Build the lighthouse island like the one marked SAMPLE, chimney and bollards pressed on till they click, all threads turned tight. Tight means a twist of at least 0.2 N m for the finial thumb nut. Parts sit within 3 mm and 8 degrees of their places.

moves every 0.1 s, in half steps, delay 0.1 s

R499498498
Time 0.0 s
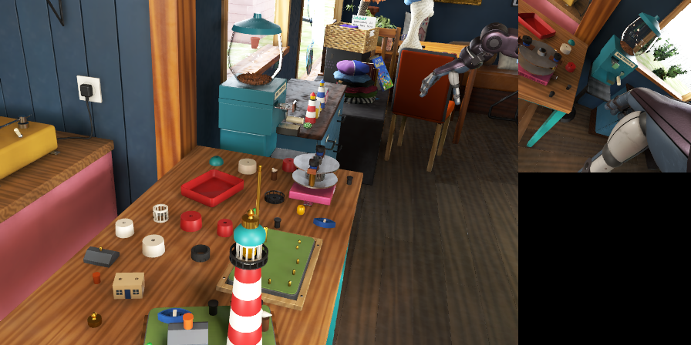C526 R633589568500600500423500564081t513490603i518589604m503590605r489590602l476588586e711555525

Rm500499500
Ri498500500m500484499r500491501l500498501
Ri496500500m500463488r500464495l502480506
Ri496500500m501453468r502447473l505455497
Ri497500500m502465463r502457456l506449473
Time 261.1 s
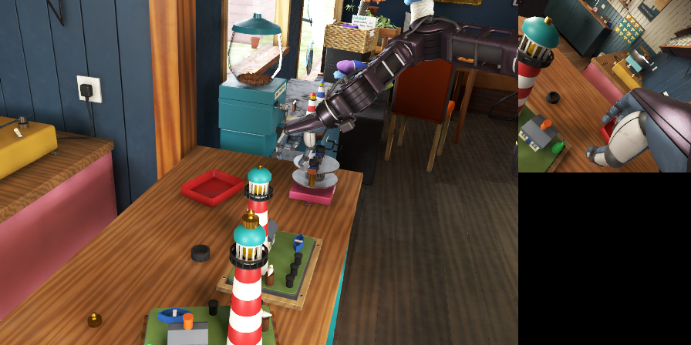C526 R523606490483598503403482515022t512515604i512563605m506536562r492534555l482533550e602543526

hold
hold
hold
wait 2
B505502505
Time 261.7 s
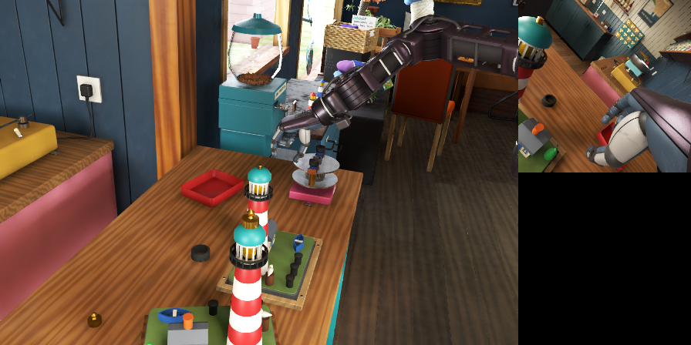C526 R521605492481598503403481513022t512515604i512563605m506536562r492534555l482533550e602543526

B514505513
B524508523
B533511532
B541515540
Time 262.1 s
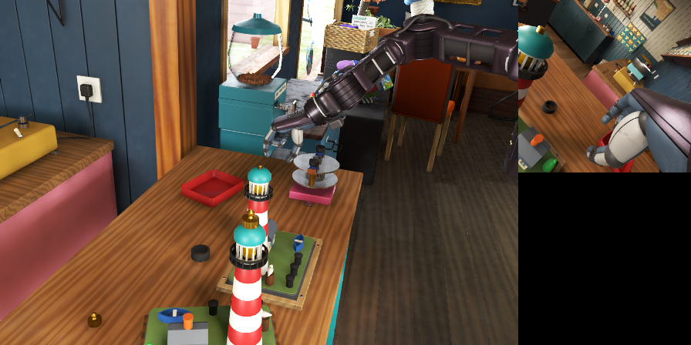C526 R514604488481598503402481510022t512515604i512563605m506536562r492534555l482533550e593543526

B547518546
B552520551
B556522555
R499500498 B558523557
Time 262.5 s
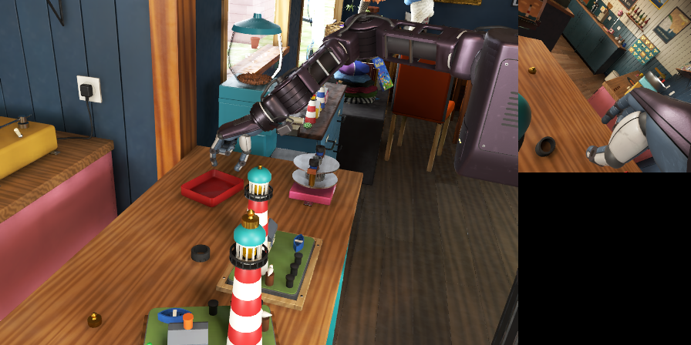C526 R484605474481598500402481496022t512515604i512563605m506536562r492534555l482533550e558543522

B559523558
B557522556
B555521554
B549519548
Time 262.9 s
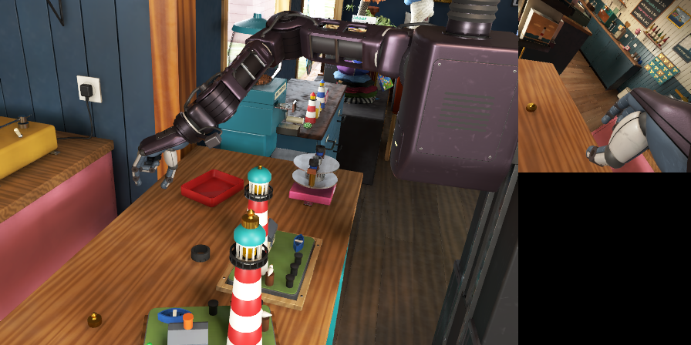C526 R449605449482598497404481479022t512515604i512563605m506536562r492534555l482533550e514543509

B545517543
B537514536
B529510529
B519507519
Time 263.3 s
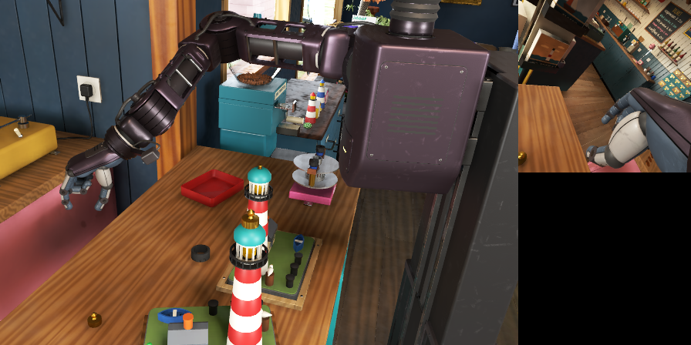C526 R427605426482598494408481466022t512515604i512563605m506536562r492534555l482533550e483542495

B510503510
hold
hold
hold
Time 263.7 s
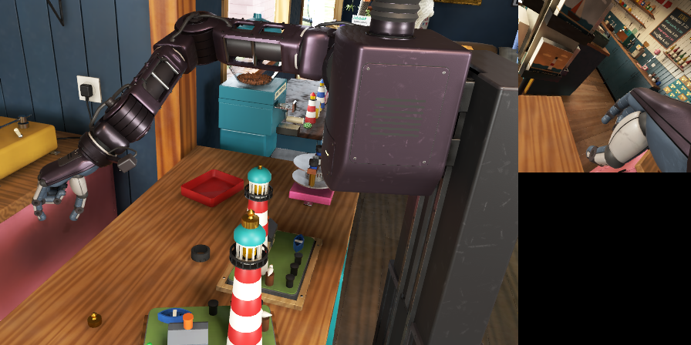C526 R421605420482598494409481463022t512515604i512563605m506536562r492534555l482533550e475542491

hold
hold
hold
hold
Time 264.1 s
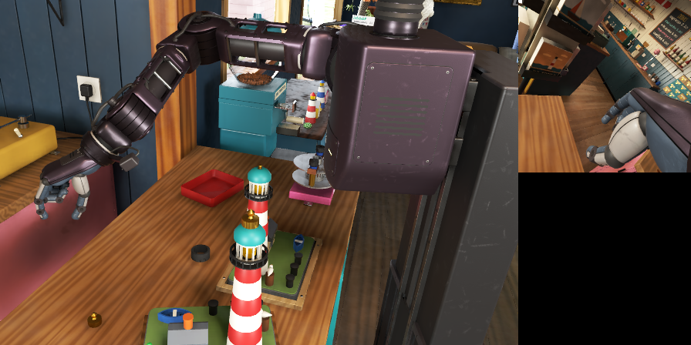C526 R421605420482598494409481463022t512515604i512563605m506536562r492534555l482533550e475543490

hold
hold
hold
R513516500501496497500
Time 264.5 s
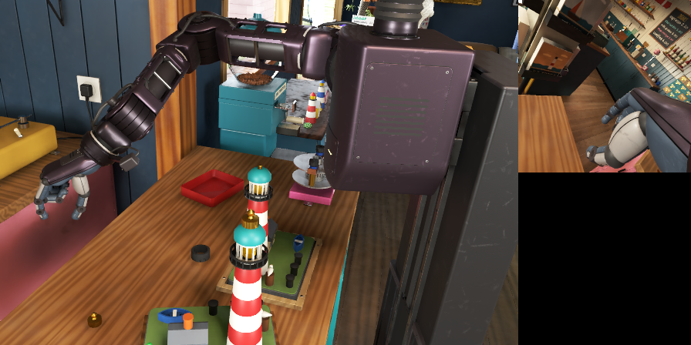C526 R421605420482598494409481463022t512515604i512563605m506536562r492534555l482533550e475543491

R526534502502492495500
R537562502505490490500
R540582499504488488500
R538596493506490487500e497546484
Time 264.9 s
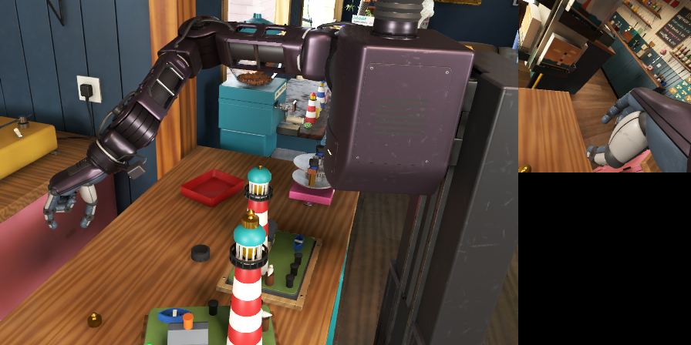C526 R425612421486599495410485459022t512515604i512563605m506536562r492534555l482533550e475546491

R535602490506492487500e497550478
R530604488507494489500e496556470
R524600485505496490500
R519582487504498492500
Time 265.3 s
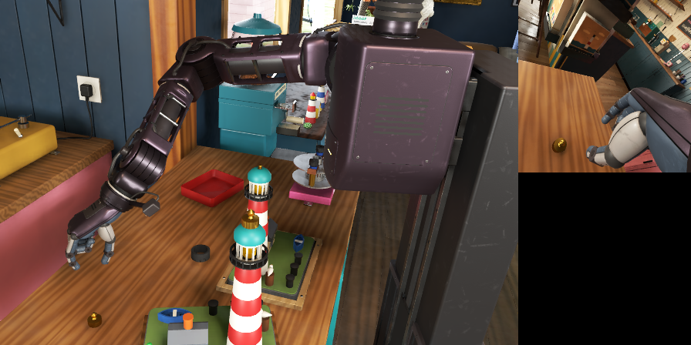C526 R432632420495600498412495453022t512515604i512563605m506536562r492534555l482533550e475556487

R515560488504500494500
R508532493503500497500
hold
hold
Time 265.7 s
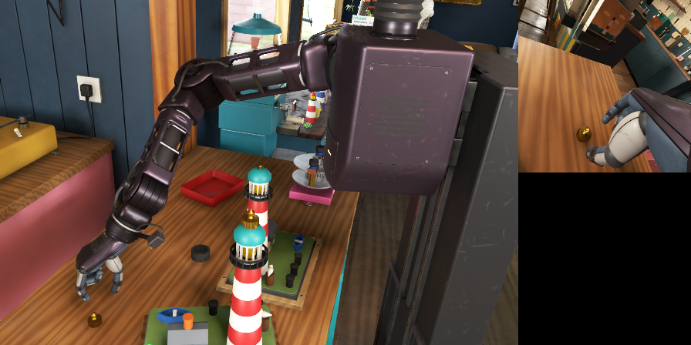C526 R435645418500600501412500452022t512515604i512563605m506536562r492534555l482533550e475565483

hold
R493516492
R483534487
R482546485
